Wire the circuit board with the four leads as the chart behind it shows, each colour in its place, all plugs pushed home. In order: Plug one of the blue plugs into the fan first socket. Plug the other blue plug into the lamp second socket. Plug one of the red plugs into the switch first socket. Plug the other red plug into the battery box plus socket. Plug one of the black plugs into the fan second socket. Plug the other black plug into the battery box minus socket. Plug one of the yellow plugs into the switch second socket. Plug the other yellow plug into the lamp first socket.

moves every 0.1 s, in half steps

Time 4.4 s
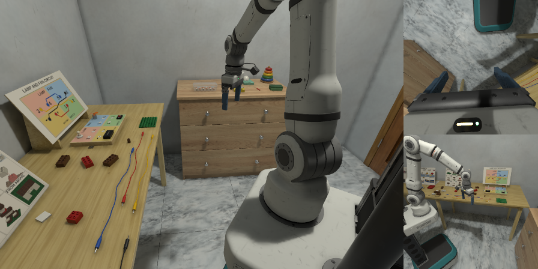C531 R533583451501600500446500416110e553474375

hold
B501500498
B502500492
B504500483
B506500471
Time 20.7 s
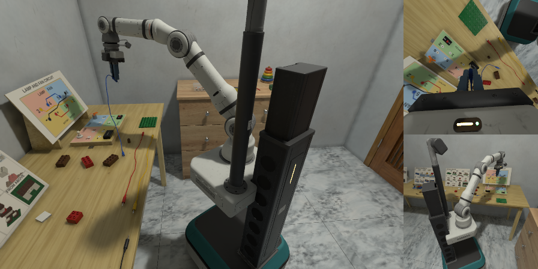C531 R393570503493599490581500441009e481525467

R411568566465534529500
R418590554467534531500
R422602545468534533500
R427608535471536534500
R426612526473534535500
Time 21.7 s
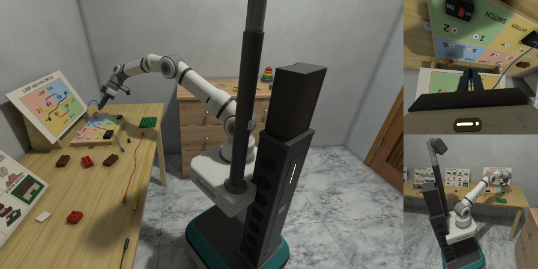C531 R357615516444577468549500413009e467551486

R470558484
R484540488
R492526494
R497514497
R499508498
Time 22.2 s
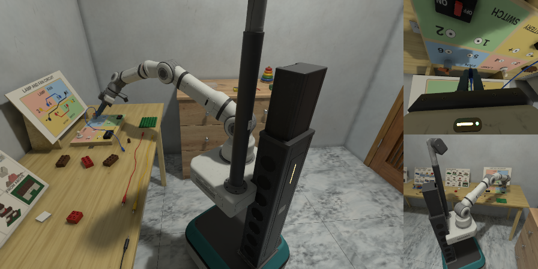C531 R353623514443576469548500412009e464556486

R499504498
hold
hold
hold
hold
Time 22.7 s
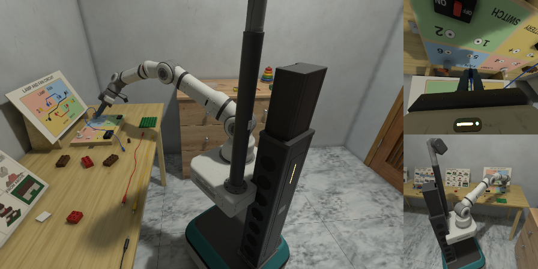C531 R353624514443576469548500412009e464557486

hold
hold
hold
hold
hold
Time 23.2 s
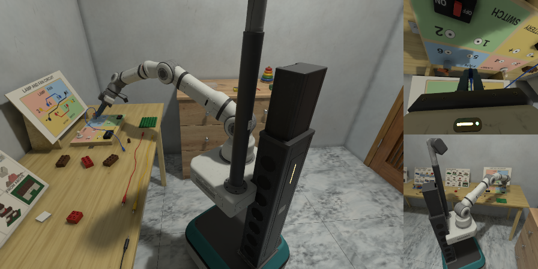C531 R353624514443576469548500412009e464557486

hold
hold
hold
R505508503
R510516505
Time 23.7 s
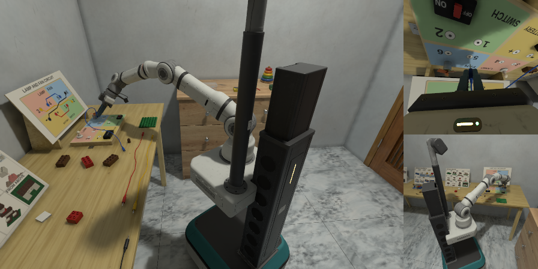C531 R354625514444576469548500412009e464557486

R508522506
R502520501
R500518500
R500512500
R502508499
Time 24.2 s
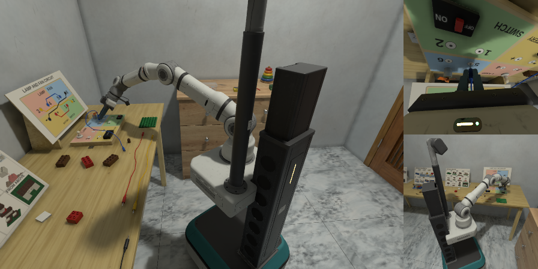C531 R354629515443576469548500412009e463558487

R502508499
R500510500
R500510500
R500510500
hold
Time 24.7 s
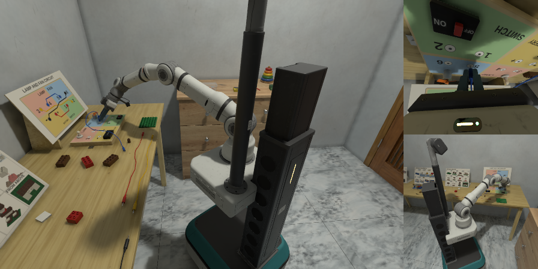C531 R354630515443576469549500413009e463558487

hold
hold
hold
hold
hold
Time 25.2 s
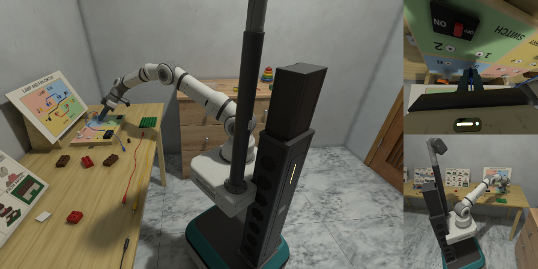C531 R354630515443576469549500413009e463558487

hold
R500512500
R500518500
R500522500
R500524500
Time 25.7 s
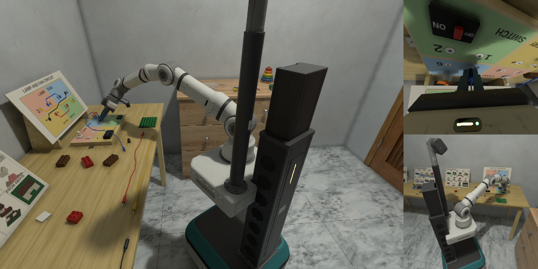C531 R355632515443576469548500413009e463559487

R500528500
R500528500501500496500
R500522500
hold
R500514500
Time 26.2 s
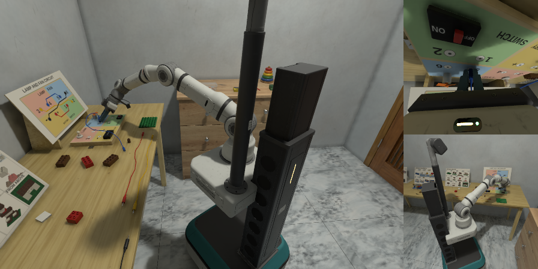C531 R354633515442575468549500413009e463559488

R500506500
R500502500
R500498500
hold
hold
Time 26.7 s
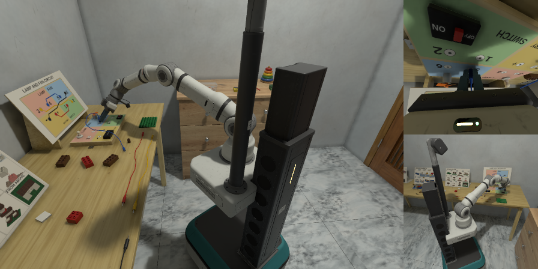C531 R354633515444577469549500413009e463559487

hold
hold
R500496500
hold
hold
R500496500501500502516
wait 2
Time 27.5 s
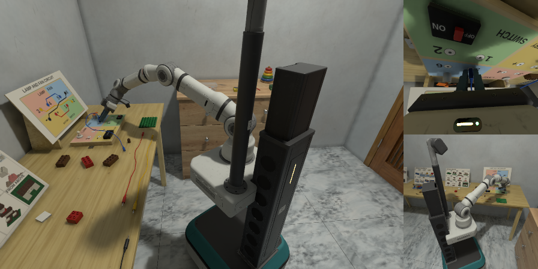C531 R354632515444577469548500413017e463559487

hold
hold
hold
R507494502
R517480509
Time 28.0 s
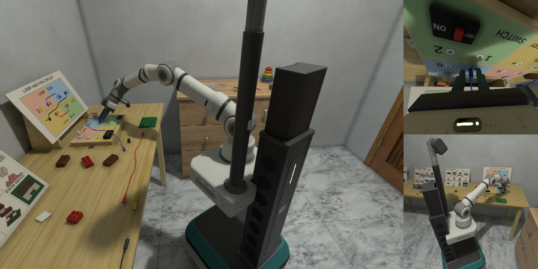C531 R355632515444576469548500413025e463559487

R536462516499502498500
R554446519501502496500
R572444510505512488500
R586450493511526476500
R582462473513536467500
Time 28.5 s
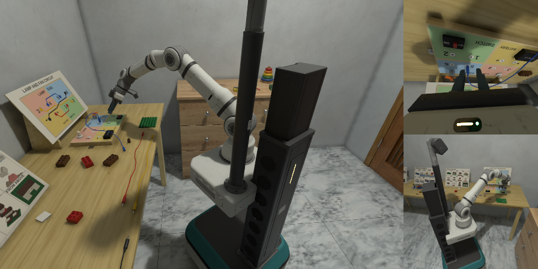C531 R371620517449583479537499407025e473541484

R567472465512538465500
R554486463510536464500
R549488460507536462500
R547490455506538458500
R548492450504542457500
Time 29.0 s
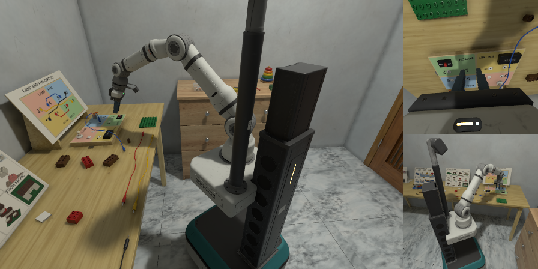C531 R385616507475597498505500400025e479528471

R546494444499544454500
R545494441497544455500
R540498440492544454500
R539500436489544455500
R537500435487544456500
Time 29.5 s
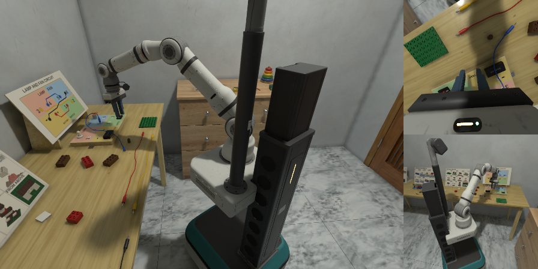C531 R395615492511599495467499406025e474531465

R534502431483544457500
R529504431479544458500
R527508431476546461500
R525508430474546462500
R525510430471544465500
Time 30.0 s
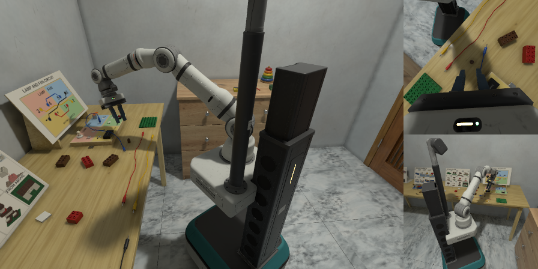C531 R402616475536588468434500425025e466539465

R522514429467544468500
R520518429464544471500
R520526427467542474500
R517536426471534480500
R516544435479524487500
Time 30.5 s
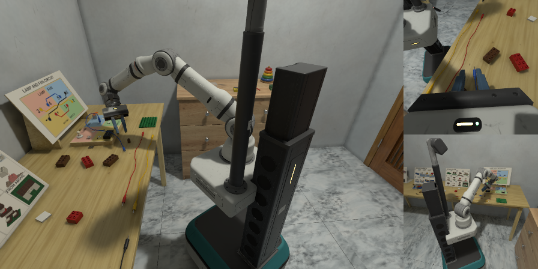C531 R407622457536567435413500451025e464542467

R511546453488514495500
R506542473
R502530487
R500520494
R499510498500500500500
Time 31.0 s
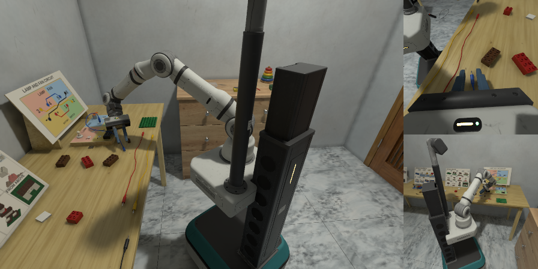C531 R408630452534564432411500455025e463544466

hold
hold
R501500502
hold
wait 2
R500510500500498500500
